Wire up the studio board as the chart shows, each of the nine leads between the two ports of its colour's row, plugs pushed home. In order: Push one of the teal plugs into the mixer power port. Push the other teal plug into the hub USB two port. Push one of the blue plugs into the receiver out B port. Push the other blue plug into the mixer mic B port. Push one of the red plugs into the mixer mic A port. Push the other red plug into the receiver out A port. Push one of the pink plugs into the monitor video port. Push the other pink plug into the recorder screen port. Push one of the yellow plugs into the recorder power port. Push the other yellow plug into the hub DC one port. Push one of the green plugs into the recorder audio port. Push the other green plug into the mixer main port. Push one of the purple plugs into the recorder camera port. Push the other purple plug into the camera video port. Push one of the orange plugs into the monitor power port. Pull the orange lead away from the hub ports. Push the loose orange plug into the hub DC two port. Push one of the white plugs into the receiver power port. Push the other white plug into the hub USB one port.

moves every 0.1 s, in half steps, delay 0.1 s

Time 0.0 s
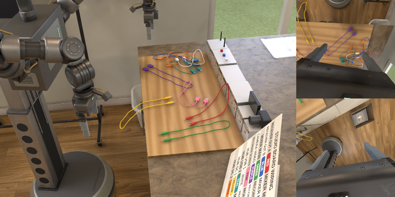C538 R438694461500600500488500401110e379605447 L492694633500600500512500599110e446612674

hold
B500500497
B500500490
B500500480
R499500497 B500500470
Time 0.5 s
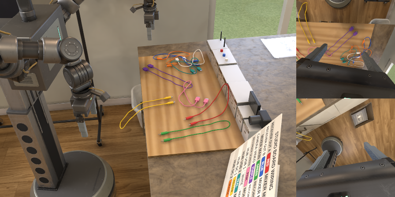C538 R434693459500600500485500401110e375605446 L494694629500600500515500599110e449612671

L499498496 B500500462
R497500497 B500500453
L499500497 B500500445
R496500499 L499500497 B500500438
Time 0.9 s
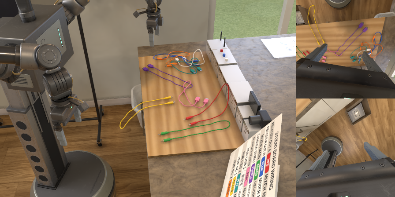C538 R416694448500600500472500404110e356605444 L498694608500600500528500596110e460612656

B500500432
B500500428
B500500425
B500500421
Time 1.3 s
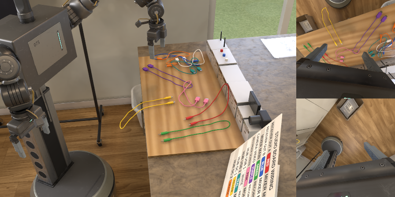C538 R384694436500600500452500412110e325605445 L500694574500600500548500588110e473612630

B500500420
B500500419
B500500422
B500500424
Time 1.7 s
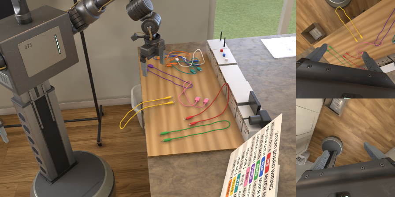C538 R347694431500600500432500427110e292605454 L493694538500600500568500573110e480612598

B500500427
B500500433
B500500437
B500500444
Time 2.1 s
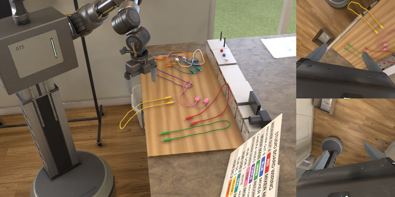C538 R315694435500600500418500443110e265605469 L479694508500600500582500557110e480612570

B500500453
B500500461
R504498501 B500500470
L503500503 B500500480
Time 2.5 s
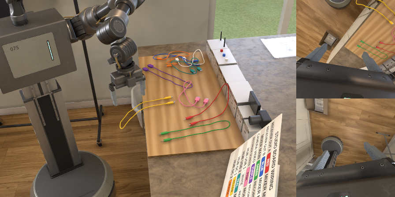C538 R297694440500600500412500453110e252605480 L469694492500600500588500547110e477612553

B500500489
R504500499 L505500504 B503500499
B512500512
B525501525
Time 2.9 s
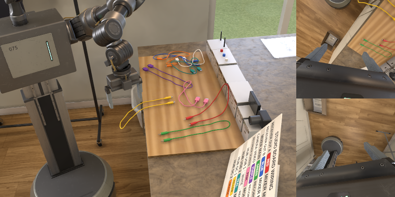C538 R297693439500600500411500454110e253605478 L469693491500600500589500546110e478612551

B537501536
R512504489 B547502545
L509508493 B554503552
B560503557
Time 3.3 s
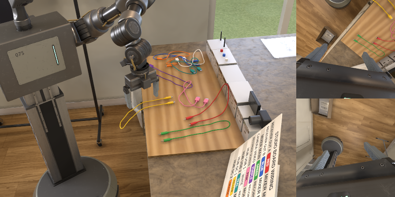C538 R328694415500600500419500442110e278605449 L491694490500600500581500558110e491612552

L502500505 B562503557
B560503558
B557503555
B552503549
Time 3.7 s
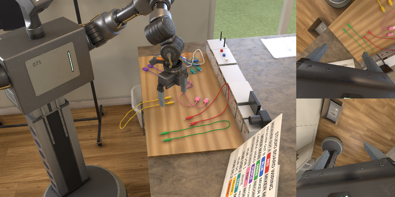C538 R372694392500600500430500429110e317605417 L520694495500600500570500571110e509612556

B542502540
B531501529
B519501516
R485496505 L489492502
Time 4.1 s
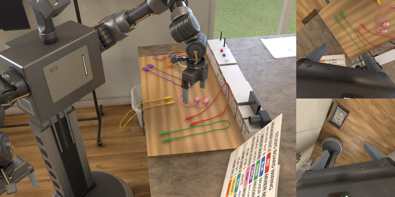C538 R399694383499600500437500422110e340605402 L536694499499600500563500578110e518612559

hold
hold
hold
hold
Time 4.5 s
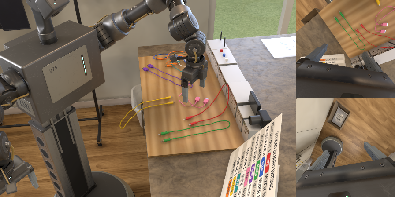C538 R396693383500600500437500422110e340605402 L534693499500600500563500578110e518612558

hold
hold
hold
hold
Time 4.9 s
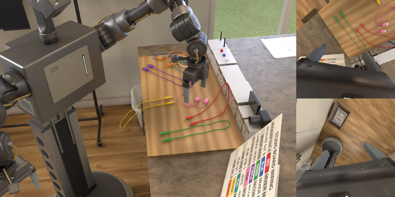C538 R397694383500600500437500422110e340605402 L535694499500600500563500578110e518612558

hold
hold
R502494501 L502496501
R500482500e500484500 L500484500e500484500
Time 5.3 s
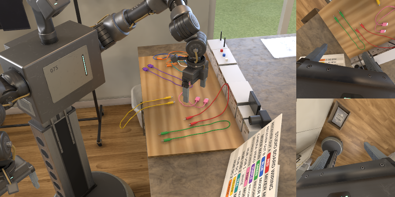C538 R397693383500600500437500422110e340605403 L535693499500600500563500578110e518612558

R497468501e501466498 L498466499e500466500
R497454501e500454500 L497452501e500454500
R499446502e501450504 L499446502e497450501
R502444501e501452504 L502446501e497452501
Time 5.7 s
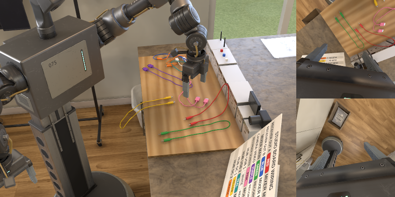C538 R397685383500600500437500422110e340597403 L535684499500600500563500578110e518603558

R502452501e499454502 L502452501e498454499
R500458500e500458500 L500458500e500458500
R498460499e501458498 L498460499e500458500
R498456499e500456500 L498456499e500456500
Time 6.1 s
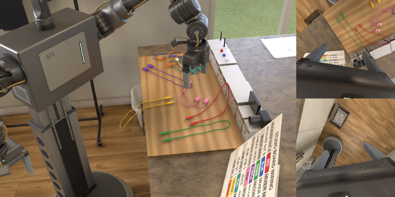C538 R397675383500600500437500422110e340588403 L535675499500600500563500578110e517594558

R500458500e501458498 L500458500e500458500
R500458500e501458498 L502458501e500458500
R500462500e501460498 L502462501e502460501
R500472500e502466494 L500474500e504466499
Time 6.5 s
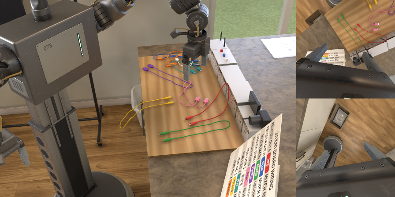C538 R397666383500600500437500422110e340579403 L535666499500600500563500578110e517585558

L500488500
hold
L500500500
hold
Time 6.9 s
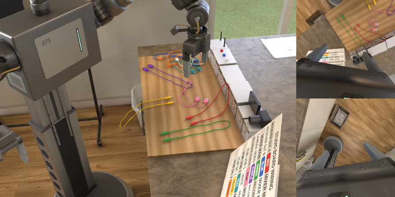C538 R397665383500600500437500422110e340577402 L535665499500600500563500578110e518583558

hold
hold
R506498502498498499500 L502502505500504500460
R513500500499494497500 L508506507501510503460
R523502500498488495500 L518514515503520503460
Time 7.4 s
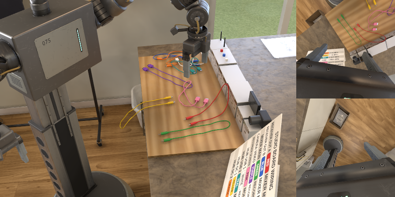C538 R398665383500600499438500422110e341577402 L535665499500600500564500576108e518583558

R535502502494484492500 L528522523505530504460
R547502504491476488500 L537532534508542507460
R557502507490470486500 L540538542510552508460
R566504513491464482500 L543546551513562507462
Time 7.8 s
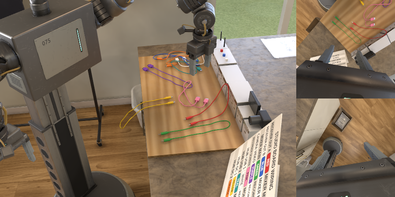C538 R406665383507600496449500414110e343577402 L541670505496600505581500559058e520586557

R572506519491460478500 L546552561515572505500
R572506525492458476500 L544554567516576503500e514524496
R570506531494456475500 L539556571516578502500e520532509
R567504539496456475500 L532556577517580500500e521530520
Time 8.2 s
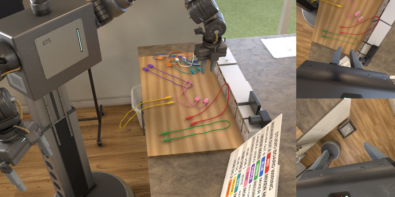C538 R420667388523597494476500403110e345579399 L550681517498599517599500512027e523591557

R562504547499456474500 L526556581518580498500e522528535
R557504554499456474500 L519556583518578496500e521526548
R553506559501456473500 L512556587517580493500e524532566
R548506563505456474500 L505556589514578490500e519530579
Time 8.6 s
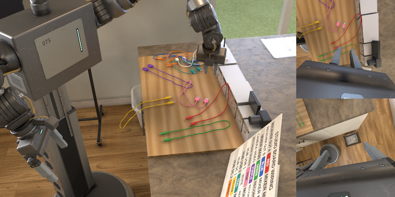C538 R433668397541591503507500400110e345584396 L556693534512596527590501456027e527597567

R545504571507456475500 L500556591513578488500e519540596
R540504580507456475500 L492556595512578485500e517552614
R536504585509456475500 L487556597510578484500e510568635
R529506591512456477500 L479556601508578484500e494586661
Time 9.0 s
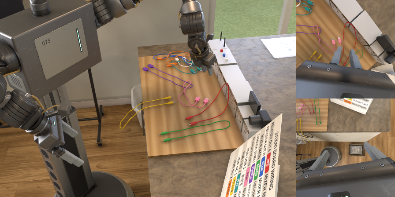C538 R442669412552583521538500407110e347590392 L555705553535591522553500415027e530608590

R527504592514456477500 L474554599505576485500e470598682
R520502588513462481500 L471548587503566486500e440610695
R513504579512468485500 L473540575501556485500e404614693
R508504567510472489500e527520488 L474534567500546487500e383604675
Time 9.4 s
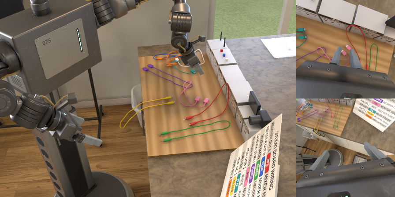C538 R447670430554573543562500422110e352595388 L550716572550586502505500400027e520630628

R507504553510478491500e522520493 L477526558500538489500e375578645
R502502537506486494500 L485518537498528493500e398550596
R501500522506492496500 L490508522499518496500
L497504509499508497500
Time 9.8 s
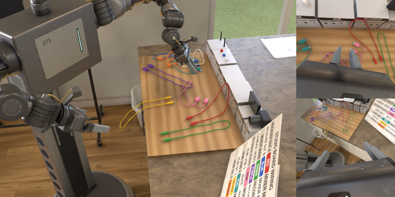C538 R448670441551567554573500431110e356598387 L546721583555583489480500402027e500641650

R502502501503498499500
R501500498500498500500 L501500498
hold
hold
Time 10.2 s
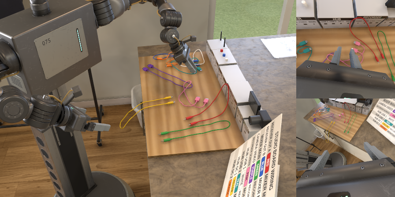C538 R449671441551566555574500432110e356598387 L545721583555583488478500402027e498641651

L502504513501506503506
L506510532502514507500e457506531
L511518565502528511500e423506551
L515526596505542515500e413508548
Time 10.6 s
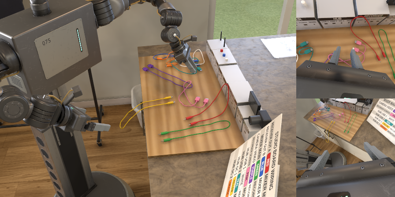C538 R449671441551566555574500433110e357598387 L546723587551585485472500404033e489642656

L518534623509552518500e428512536
L522536637512558521500e464502517
R502500501 L523536644516562521500e502488501
L523528638517560519500e528478487
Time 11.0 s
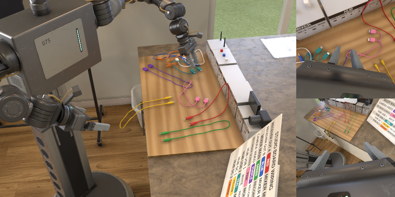C538 R448670441551566555574500432110e357598387 L550729613532592475438500421033e481642661

L522524624516554514500e548478479
L518518604515546512500e552482472
L510518569513530507500e541492479
L507518541509518503500e529498483
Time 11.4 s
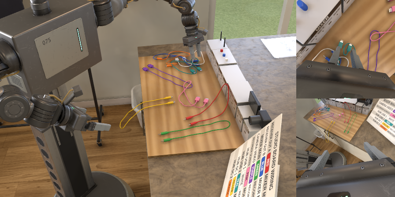C538 R449671441551566555574500432110e357598387 L554734637514596477415500448033e490639656

L502516518e516500491
L501510504502504501500e508502494
hold
hold
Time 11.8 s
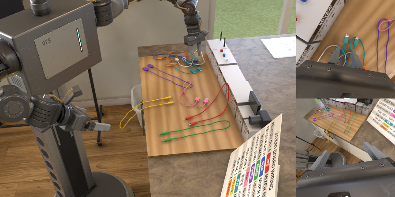C538 R449671441551566555574500432110e357598387 L555737641512597478412500453033e492639655

hold
L506502489500498500494
L512506477
L519510464500500500500
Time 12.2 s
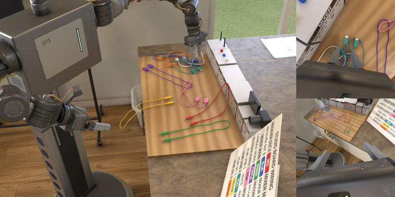C538 R449671441551566555574500432110e357598387 L556738639512597479412500452032e493639654

L522516461
L521528465
L516538472
L508546484
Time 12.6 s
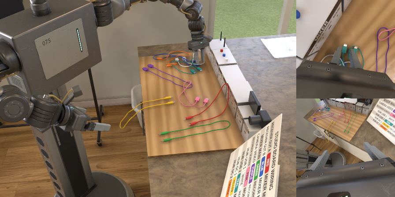C538 R449671441551566555574500432110e357598387 L560743631511597479412500453027e500640649

L505550493
L501546498
L501538498
L500524500
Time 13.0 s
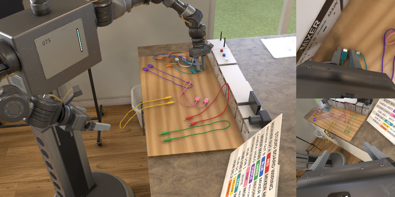C538 R449671441551566555574500432110e357598387 L561752630511597479412500453027e505642645

L499514502
L495506509
L490502518
L485502524
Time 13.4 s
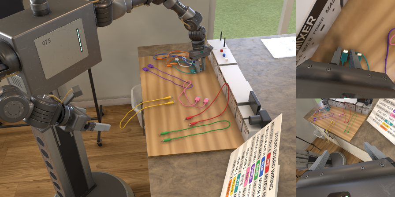C538 R449671441551566555574500432110e357598387 L560754631512597478412500453027e506642644

L486502527
L491502518502502501500
hold
hold
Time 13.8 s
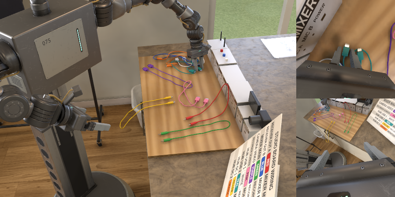C538 R449671441551566555574500432110e357598387 L558754635511597479412500453027e504642645

L499500502500500500494
hold
hold
hold
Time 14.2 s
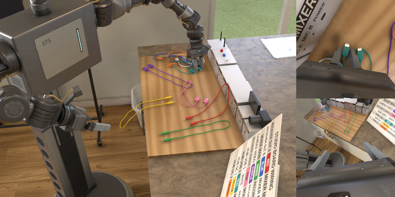C538 R449671441551566555574500432110e357598387 L558754635511597479412500453021e504642645

L498500499500500500494
hold
L501500498500500500494
hold
hold
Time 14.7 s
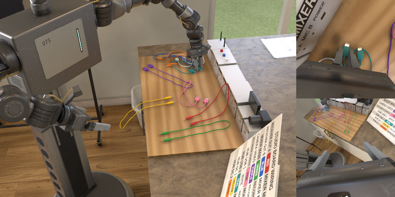C538 R449671441551566555574500432110e357598387 L558754635511597479412500453018e504642645

L500500500
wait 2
L502494494
L507490487
L509482480
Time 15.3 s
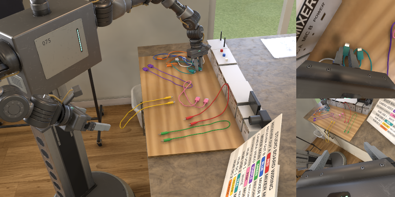C538 R449671441551566555574500432110e357598387 L559754634511597479412500453017e504642646

L514478473
L514472471
L514470471
L514470473
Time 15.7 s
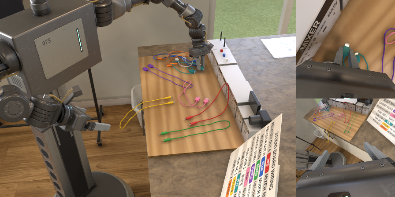C538 R449671441551566555574500432110e357598387 L561749629511597479412500453017e504641646

L512470477
L507472486
L501472496500498500500
L500460500500494500500
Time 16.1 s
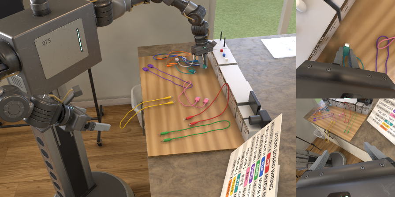C538 R449671441551566555574500432110e357598387 L563743625511597479412500453017e503640647

L500450500500484500500
L499456502500464500500
L502468501500444500500
L501484503498424499500
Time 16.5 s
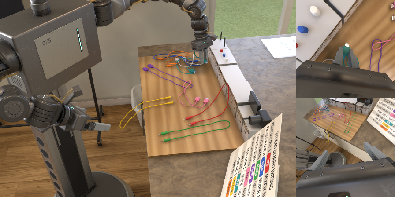C538 R449671441551566555574500432110e357598387 L563734625515597481422500438017e498639651

L502496501498408499500
L503500503499402497500
L503502503501410498500
L505506504501428498500
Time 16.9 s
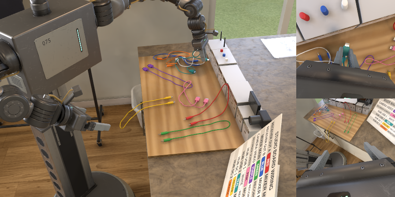C538 R449671441551566555574500432110e357598387 L564733626525597494474500403017e497639652

L510514501500446500500
L515526501500468500500
L520538503500486500500
L520540503500496500500
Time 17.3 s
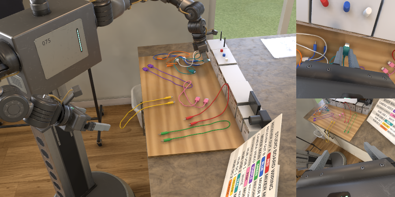C538 R449671441551566555574500432110e357598387 L566737626526597502507500400017e502639648

L521536501
L515526501
L508516501
L502508501
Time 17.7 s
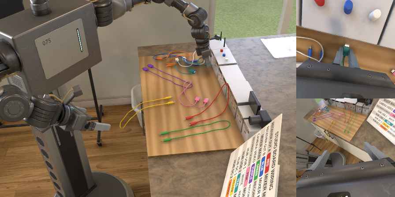C538 R449671441551566555574500432110e357598387 L570744626525597502508500400017e506640644

hold
hold
L500498500
hold
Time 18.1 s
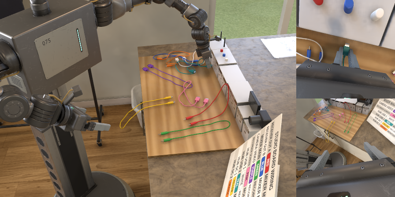C538 R449671441551566555574500432110e357598387 L570745627526597502508500400017e506640644

L500500500501500498490
L500500500499500496500
L500500500500498494500
L500500500501498492500
L501500498500500494500
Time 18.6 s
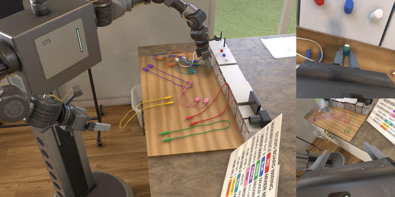C538 R449671441551566555574500432110e357598387 L570745627529596503509500400017e505640645

L504500499
L508500501
L509500499
L511500500
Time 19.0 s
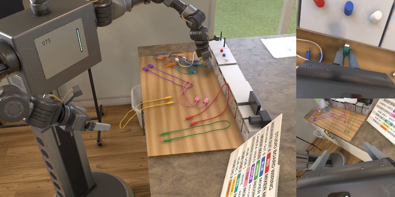C538 R449671441551566555574500432110e357598387 L572745627531595502509500400017e505640645

L511500500
L510500501
L510498501
L510498501
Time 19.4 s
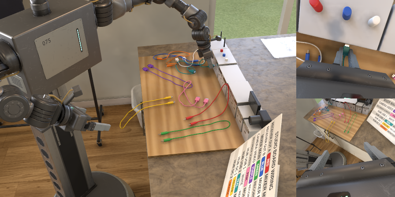C538 R449671441551566555574500432110e357598387 L574745627530595502509500400017e507641643

L513498500
L516498502
L520498503
L522498504
